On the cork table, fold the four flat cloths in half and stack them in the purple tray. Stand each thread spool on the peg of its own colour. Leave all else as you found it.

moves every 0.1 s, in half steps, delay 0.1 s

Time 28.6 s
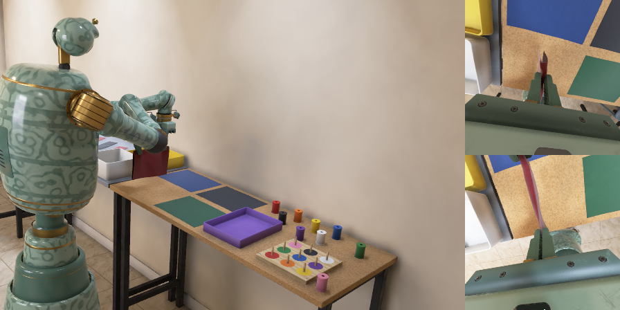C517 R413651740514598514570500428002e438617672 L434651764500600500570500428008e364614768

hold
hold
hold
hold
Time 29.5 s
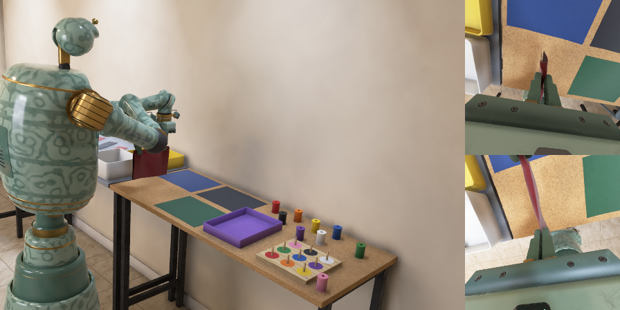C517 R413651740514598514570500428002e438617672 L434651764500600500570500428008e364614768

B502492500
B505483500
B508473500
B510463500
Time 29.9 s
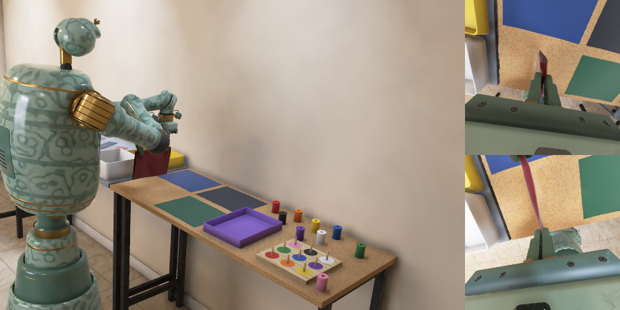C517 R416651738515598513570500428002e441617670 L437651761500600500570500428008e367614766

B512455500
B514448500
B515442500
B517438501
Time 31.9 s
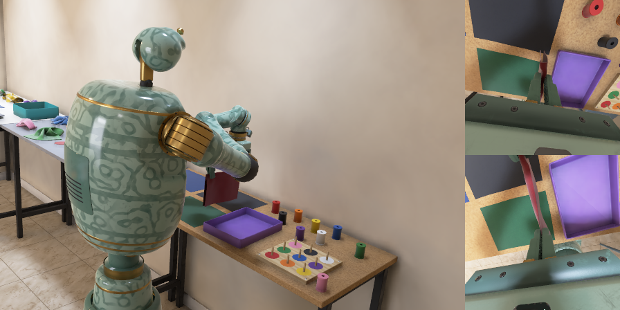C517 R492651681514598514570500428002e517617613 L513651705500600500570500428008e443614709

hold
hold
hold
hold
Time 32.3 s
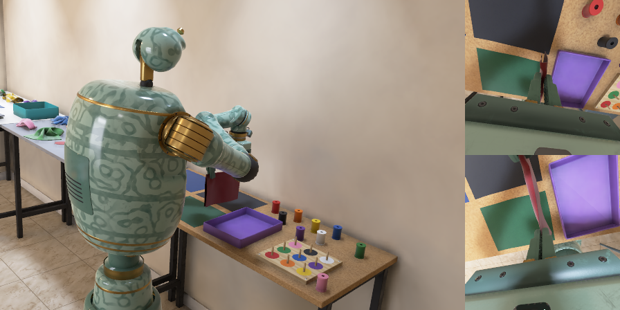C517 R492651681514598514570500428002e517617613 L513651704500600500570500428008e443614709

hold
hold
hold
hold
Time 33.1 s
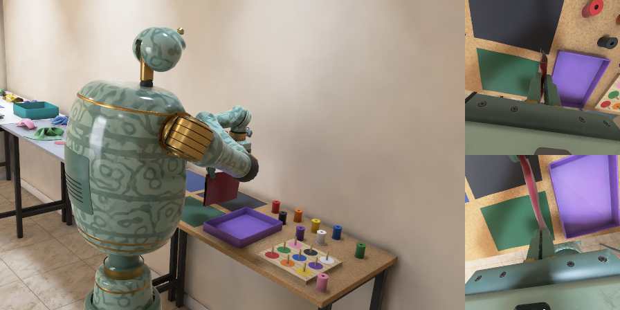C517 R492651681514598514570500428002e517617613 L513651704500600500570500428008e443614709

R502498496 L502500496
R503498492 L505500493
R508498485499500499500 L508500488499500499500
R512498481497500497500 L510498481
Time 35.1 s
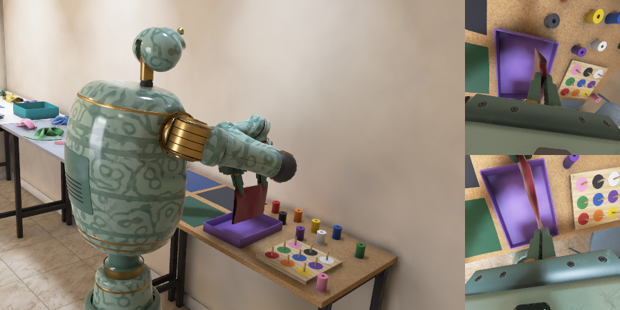C517 R520653647530595499571477434002e543607590 L540653672516597484572477434008e460616690

R528518475495500494500 L527518476496500493500
R519522480496500496500 L519522483496500496500
R512524486497500497500 L513524488496500496500
R509524492497500497500 L509524489
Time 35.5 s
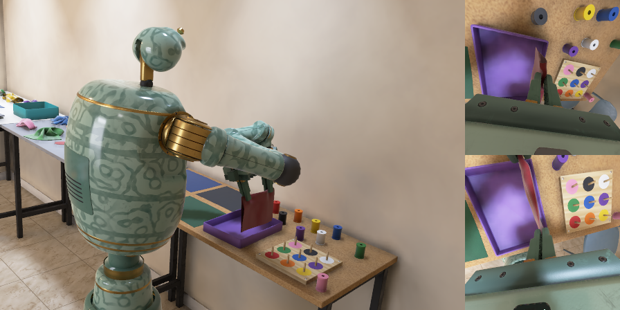C517 R525657642534594496570472435002e545607585 L545657667520596481570472435008e463617685

R505518493 L505518493
R502510496499500499500 L502510496
L500504500
R500502500
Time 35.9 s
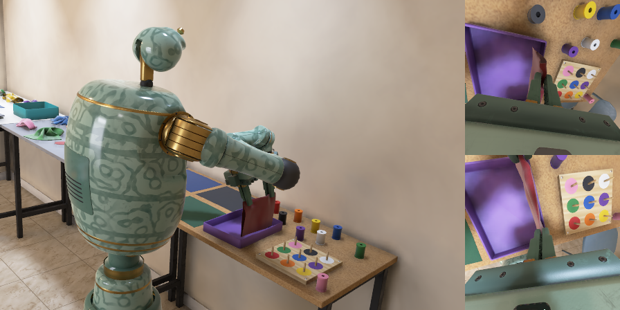C517 R526660641535594495570470435002e545610583 L546661666521596480570471435008e463618683

hold
hold
hold
hold
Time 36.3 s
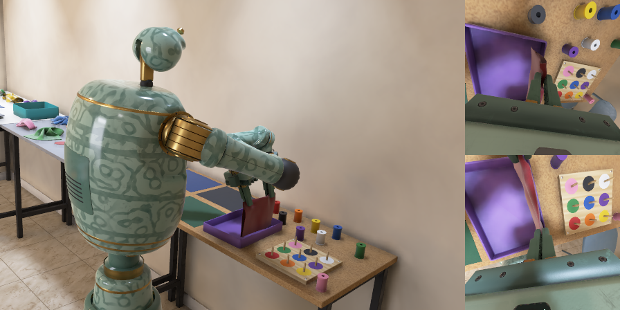C517 R527661641535594495570470435002e545610583 L546661666521596480570471435008e463619683

R497498500
L499498499
hold
hold
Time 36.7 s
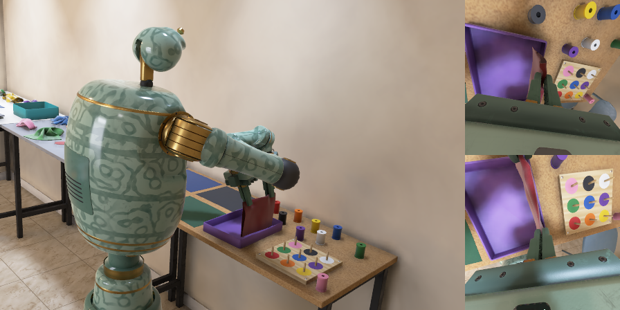C517 R526660641535594495570470435002e545610583 L546661666522596480570471435008e463619683

hold
hold
hold
hold
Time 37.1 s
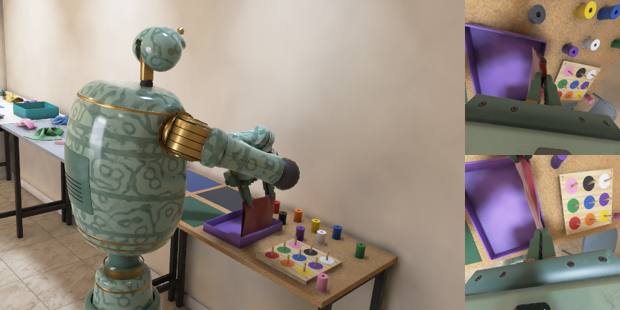C517 R526660641535594495570470435002e545610583 L546661666521596480570471435008e463619683

R497500500 L497500500
R497504500 L496504501499500499500
R496510504499500499500 L494510505
R493516507e488518508 L493516507499500499500
R488522508499500499500 L491522508497500497500
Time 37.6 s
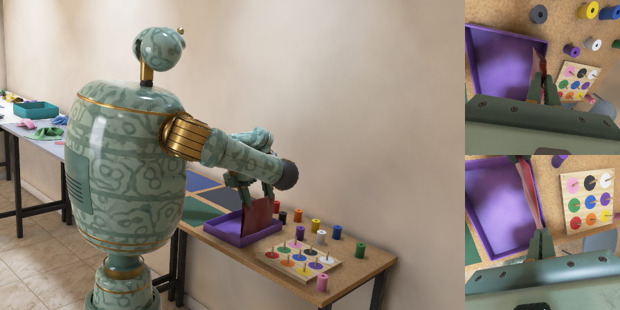C517 R526662642535593494570470435002e544611584 L545662667522595480570470435008e462620684

R487526509497500497500 L487526509
R484528515 L482526516497500497500
R481526517499500496500 L479528519497500497500
R476526519499500496500 L478528520497500497500
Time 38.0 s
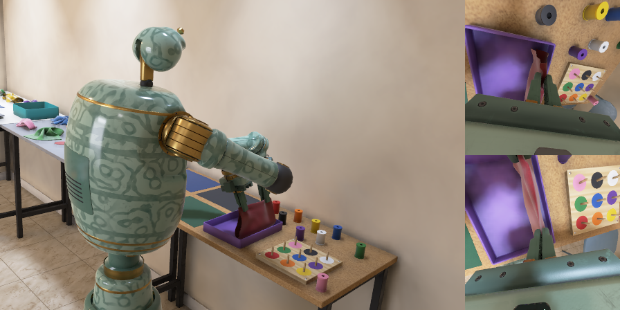C517 R523668645537593493569467436002e541615587 L542668670524595478569467436008e458624686

R476528519497498497500 L476528519497498497500
R479528519 L476526521497500497500
R479526519499500499500 L476528521497500497500
R478528517497500497500e471524521 L478528520
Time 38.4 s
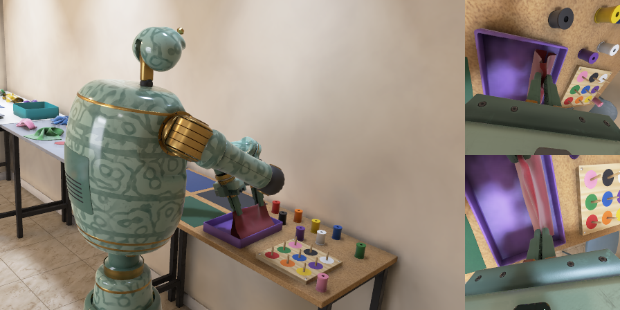C517 R519674649539592491569465437002e536619592 L537674674526594476569465436008e452628689

R478528517 L478530520499500499500
R479528516499500499500 L478530520
R481528517500500497500 L478530520499500499500
R479530516 L478528517
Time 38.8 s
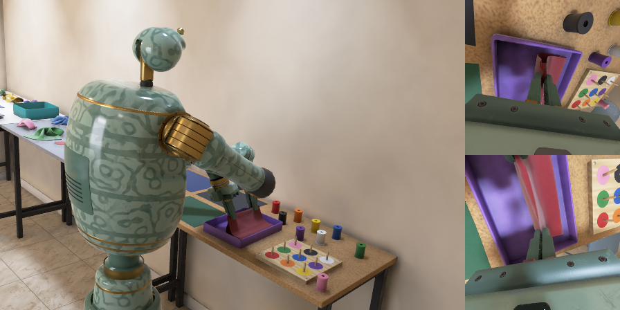C517 R514680652540591489568463437002e530623597 L533680678527593475568463437008e446632691

R479530516499500499500 L478530517499500499500
R482528516 L481528517
R485524513 L482526516499500499500
R488520511 L485520513e485514498
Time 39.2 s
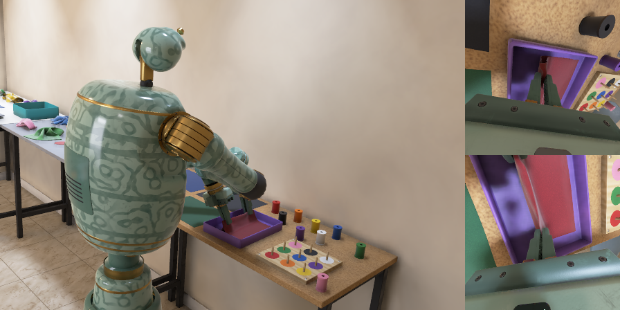C517 R511687656541590489568461437002e523627600 L529687682528592474568462437008e442635692

R488516508 L488518511
R493510504 L493512507
R494506503 L496506504
hold
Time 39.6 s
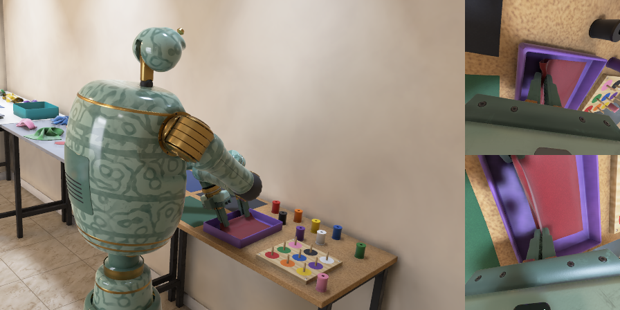C517 R509690658541590489568461437002e520628602 L526690684528592474568461437008e439637692

hold
hold
R500500500499500499517 L499500499500500500511
hold
hold
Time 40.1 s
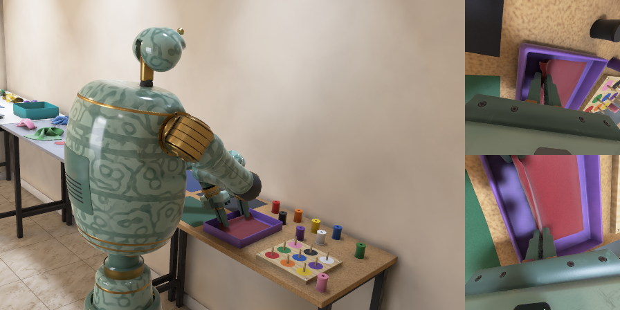C517 R509690658541590489568461438019e520628602 L526690684528592474568462437016e439637692

L500498500
R500496500 L500496500
R499492501 L499492501
R496486501 L494486503
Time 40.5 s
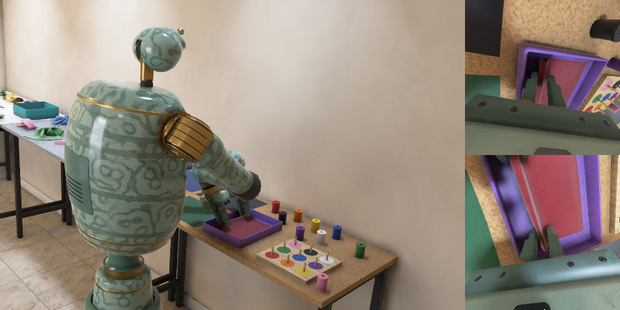C517 R508690658542590488568461438019e520628602 L526690684528592474568462437019e439637692

R493478504 L491480505
R491470508 L491470508
R488462511 L488460511
R485456511 L487456512
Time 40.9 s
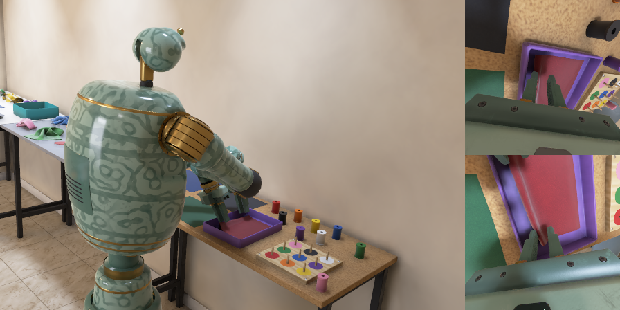C517 R507685659542590488568461438019e520626604 L525685686528592474568461437019e437637694

R484454512 L485454513
R487458512 L487458512
R490466509 L488466508
R493476507 L491474505
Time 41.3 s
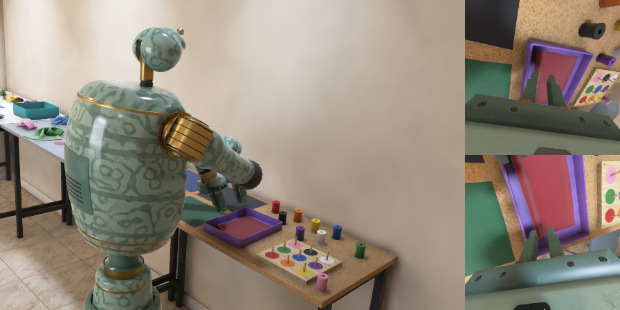C517 R504676662542590489568461438019e520621608 L522676688529592474568461437019e435634699

R494484503 L496482504
R497490503 L499490501
hold
hold
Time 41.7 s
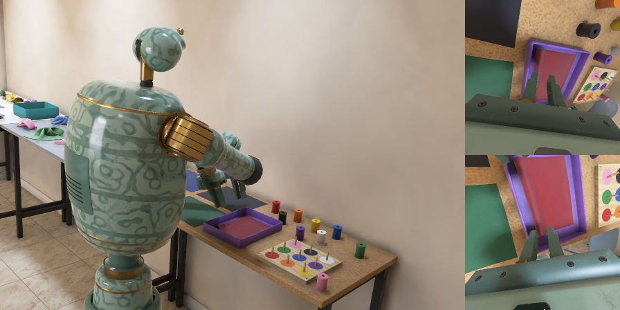C517 R503673663542590488568461438019e520618610 L521673689528592474568461437019e434633701

hold
B499502500
B495509500
B490518500
R494498500 B486527500
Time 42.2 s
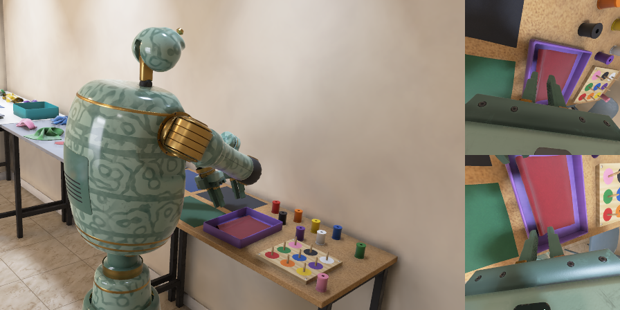C517 R501673664541590488568461438019e519618611 L519673690528592474568462437019e433633701

B482534500
B480537500
B480537500
B482535501
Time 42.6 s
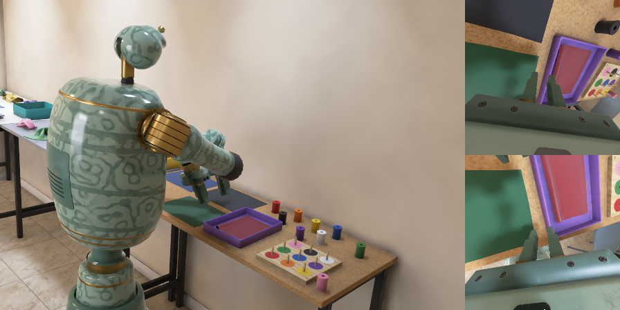C517 R486673670542590488568461438019e505618617 L503673697528592474568461437019e419633707

B485530500
B488522500
B493513500
hold
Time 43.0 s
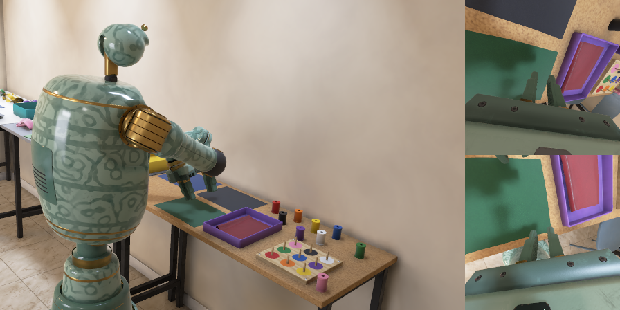C517 R474673676542590488568460438019e492618623 L491673702529592474568461438019e406633713

hold
hold
hold
hold
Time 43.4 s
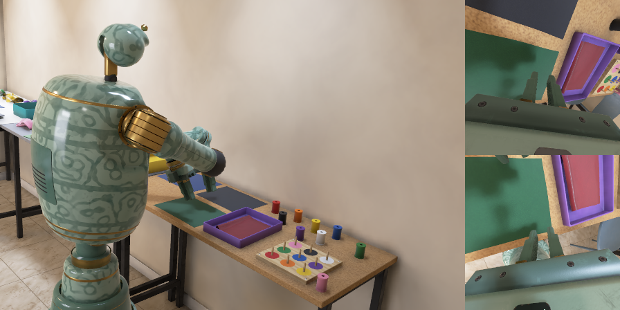C517 R474673676542590488568461438019e491618623 L491673702528592474568462437019e404633714

R499500501
R499502501501500501503 L499502501501500501504
R494504505504502504500 L494506505504500504500
R488508511508502509507 L492508510508502509506
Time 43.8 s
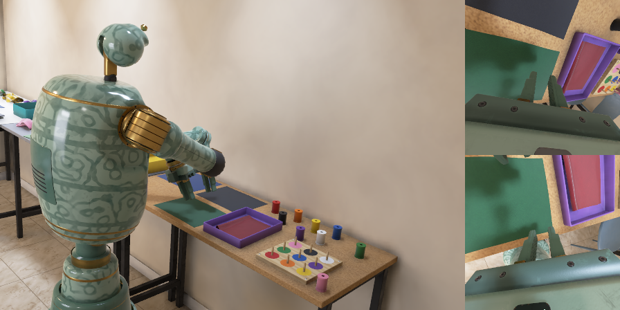C517 R473673676541591489568462437022e491618623 L491673703528593474568462437023e404633714

R483514520514502512500 L489514515514504512500
R479518524516502515506 L486518518516504515506
R477522529519504518500 L482522522518502516500
R474526531520504519506 L480526523517504519506
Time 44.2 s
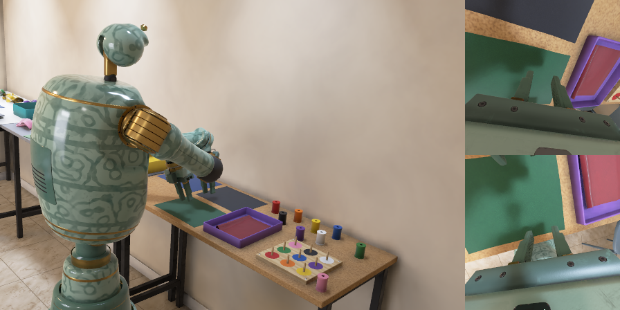C517 R469677681532595497570474433035e489623621 L489677706518597483570475433035e406631714

R474528528517502519500 L482528522517504519500
R476528527516502518504 L483528520518504516504
R480530523516502515500 L485530516515502514500
R484532518514502512500 L488532514511502512500
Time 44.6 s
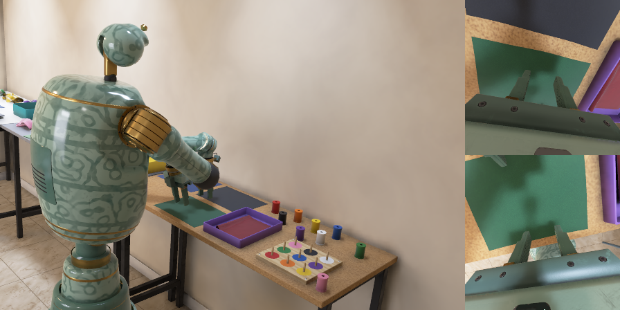C517 R465683687519598508570492429045e487628619 L485683711505600495570493429045e409630713

R488530511510502508500 L492532510507502507500
R493530507504500504500 L497530506504500504500
R496526504 L497524500
R497520500 L499520499
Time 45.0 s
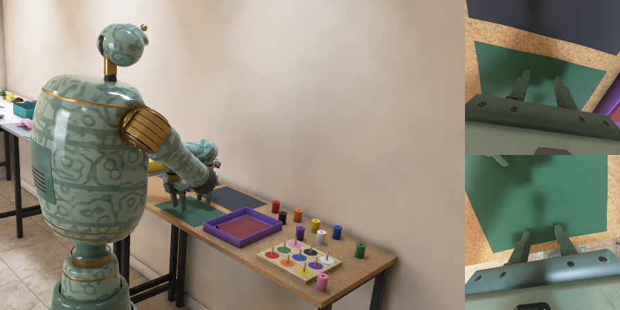C517 R463690689514598513570499428045e485631617 L484690713500600499570500428045e411631711

R499512499 L499514499
R500508500 L500508500
hold
hold
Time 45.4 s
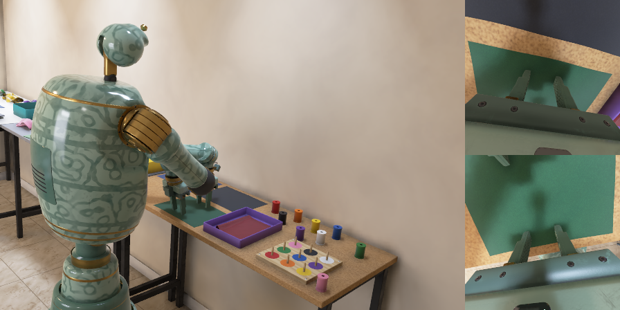C517 R463692689514598513570499428045e484632617 L483692713500600499570500428045e412631710

hold
hold
hold
R501498499
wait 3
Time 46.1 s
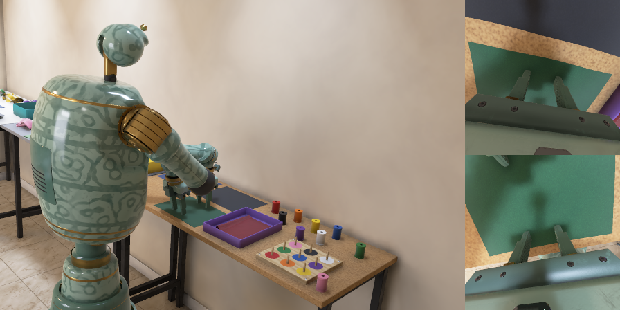C517 R463692689514598513570500428045e484632617 L483692713500600500570500428045e412631710

R500502500 L499502499
R500506500 L500504500
R499508499503500500500 L501508499501502499500
R499508499 L501508499
R499508499 L499508499501500501500
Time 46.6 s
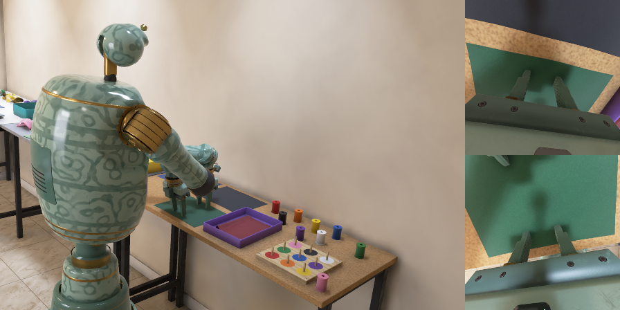C517 R463693689514598514570500428045e484633616 L484693713500600500569500428045e412632710

R500506500 L500504500
L500504500
hold
hold
R500506500500500500493 L499504499500500500493
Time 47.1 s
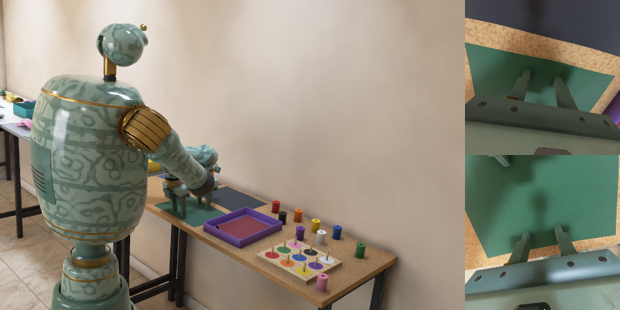C517 R463694689515598514570500428045e484633616 L484694713500600501569501428045e412632709

hold
hold
hold
R497504500501500501492 L500504500500500500492
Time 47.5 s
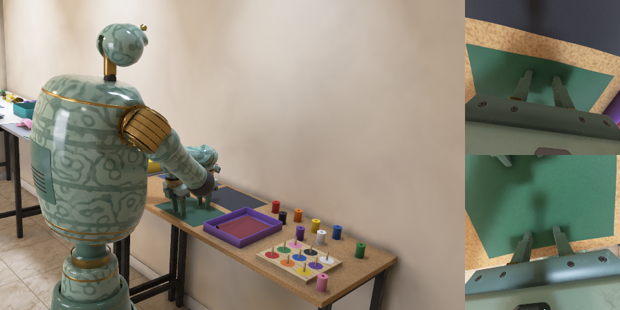C517 R463694689515598514570500428039e484633616 L484694712500600501569501428039e412632709

hold
R497504500500500503497
hold
R497504500500502500494 L500504500500500500492
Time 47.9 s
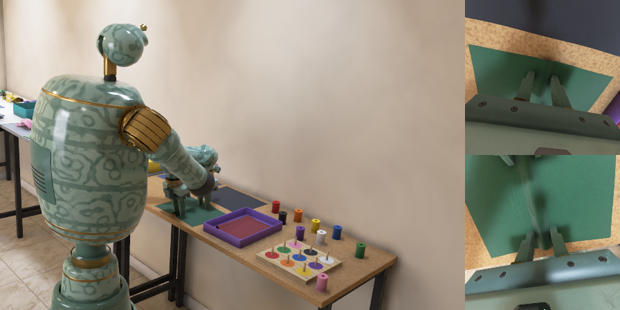C517 R463694689515598514570500428029e484633616 L484694712500600501569501428031e412632709

hold
R499504501501500501500
R499504501500500503497
hold
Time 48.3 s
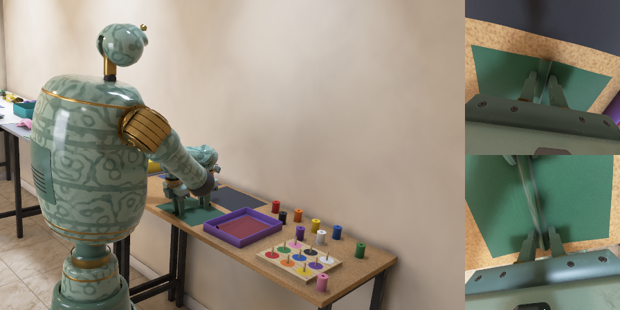C517 R463694689515598515569500428021e484633616 L484694712500600501569501428024e412632709

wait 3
R500500500500500500500 L500500500
hold
R500500500500500500503
R500500500
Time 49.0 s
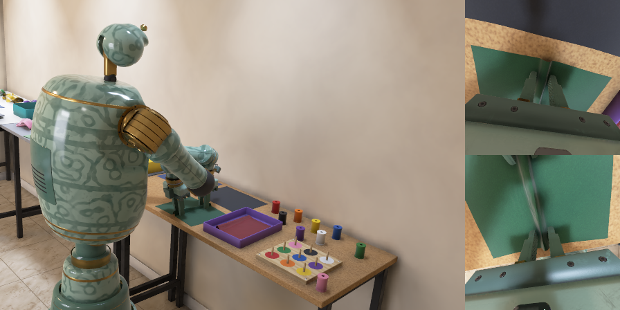C517 R463694689515598514569500428021e484633616 L484694712500600501569501428024e412632709

hold
hold
R500502500 L500502500
R500504500500500500492 L500504500500500500493
hold
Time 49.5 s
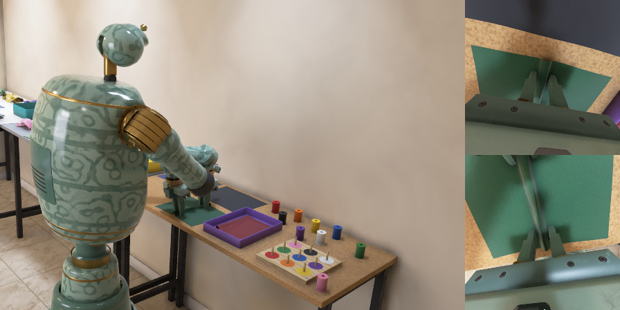C517 R463694689514598514569500428024e484633616 L484694712500600501569501428024e412632709

L500504500500500500497
hold
R500504500500500500493 L500504500500500500495
hold
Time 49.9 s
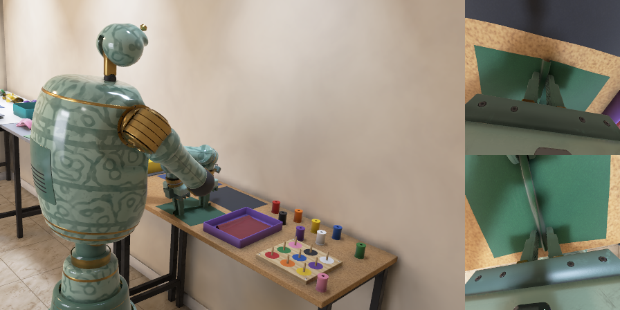C517 R463694689515598514569500428016e483633616 L484694712500600501569501428015e412632709

R500504500500500500497 L500504500500500500497
hold
R500504500500500500506
hold
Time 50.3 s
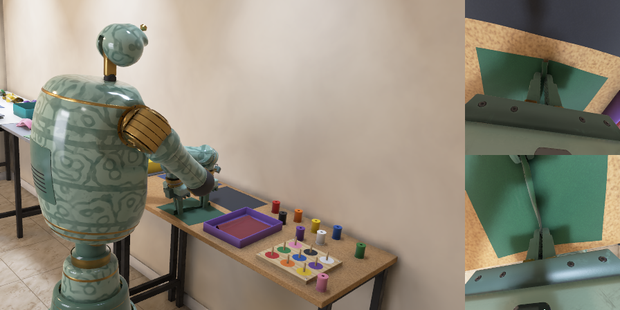C517 R463694689515598514569500428003e483633616 L484694712500600501569501428009e412632709

hold
hold
R500504500500500500495 L499504501500500500495
L499504501500500500495
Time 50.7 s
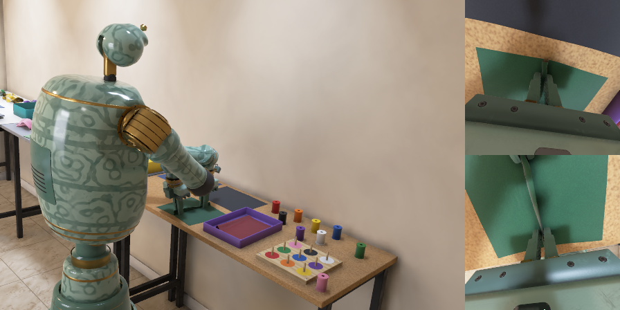C517 R463694689515598514569500428008e483633616 L484694712500600501569501428009e412632709

hold
hold
R500500500 L500500500
R500496500 L500496500
R500486500 L500486500
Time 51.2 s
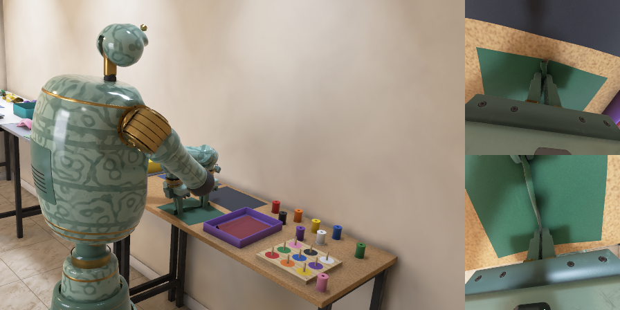C517 R463694689515598514570500428002e483633616 L484694712500600501569501428008e412632709

R499476499 L500476500
R500468497 L499466499
R500460500 L499460499
R500450500 L499452501
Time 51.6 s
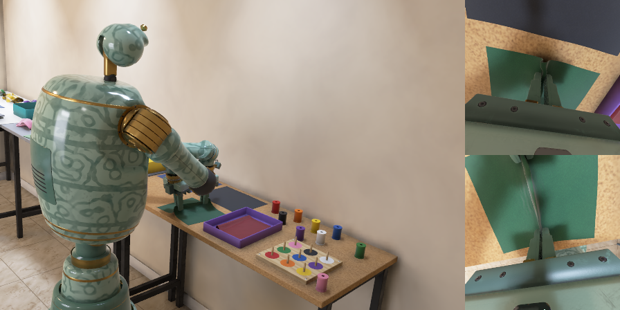C517 R463689689515598514569500428002e485632616 L484689713500600501569501428008e412631711

R499444499 L500444500
R499438499 L499436499
R499434499 L499434499
R500432500 L500432500
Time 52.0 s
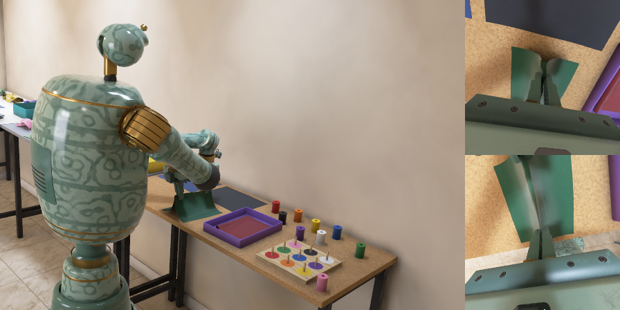C517 R463676689515598514570500428002e487628618 L484677713500600501569501428008e412627714

R501434499 L500434500
R499438499 L499436499
R499442499 L499440499
R499448499 L499448499
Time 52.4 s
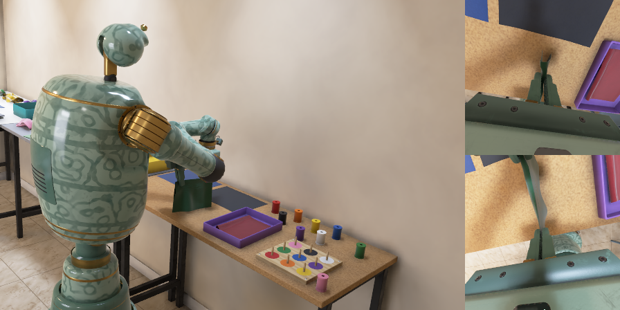C517 R463663689515598514570500428002e491622620 L484663712500600501569501428008e413621718

R500456500 L500456500
R500464500 L500464500
R500472500 L499472501
R499480499 L499480499
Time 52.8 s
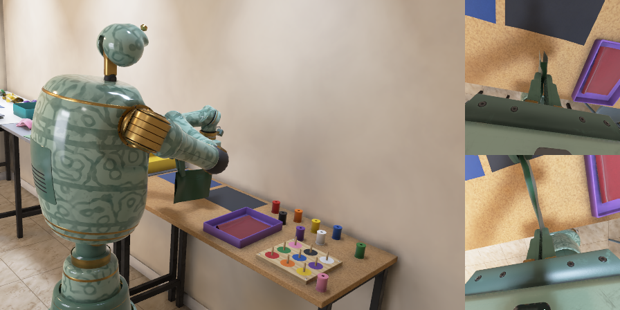C517 R463654689515598514570500428002e493616623 L484654713500600501569501428008e414615721

R499488499 L499488499
L499494499
hold
hold
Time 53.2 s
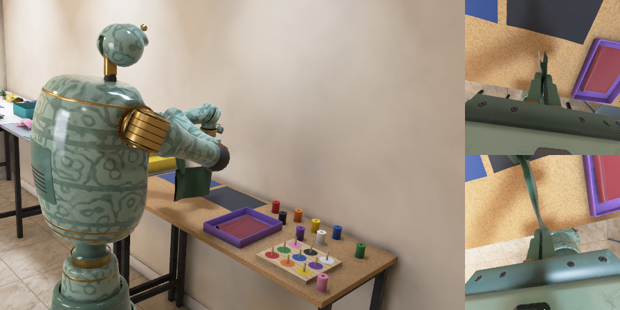C517 R463652689515598514570500428002e494613623 L484652713500600501570501428008e414613722

hold
hold
hold
L501500499
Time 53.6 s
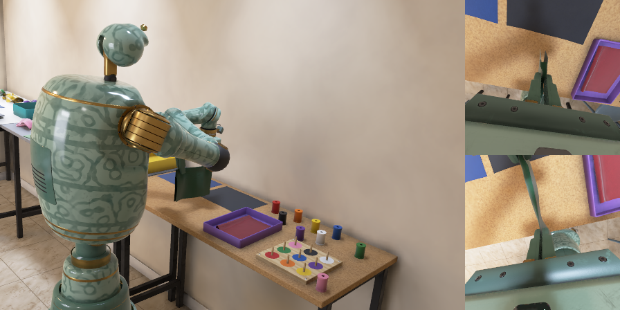C517 R463652689515598514570500428002e494613623 L484652713500600501570501428008e414613722

hold
hold
hold
hold
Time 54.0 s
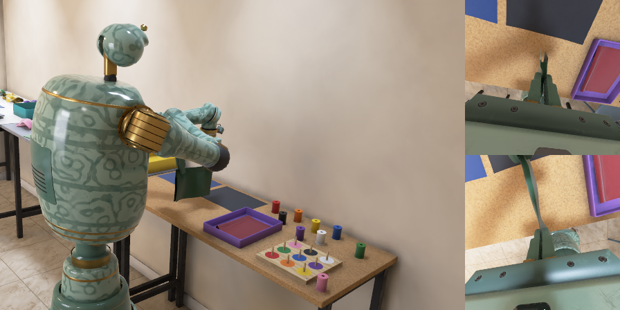C517 R463652689515598514570500428002e494613623 L484652712500600501570501428008e414613722

hold
B501499500
B504493500
B509483500
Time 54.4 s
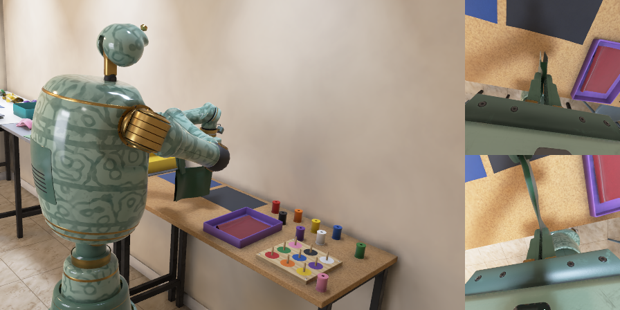C517 R463652689515598514570500428002e494613623 L484652712500600501570500428008e415613722

B514472500
B518464499
B520459499
B521459499
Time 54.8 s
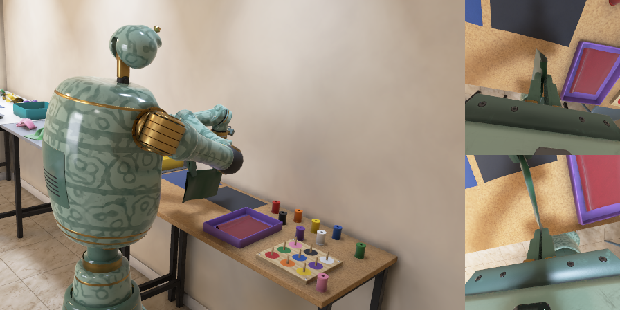C517 R476652683515598514569500428002e505613618 L497652706500600501569500428008e425613717

B520462500
B517467500
B512476500
B507487500
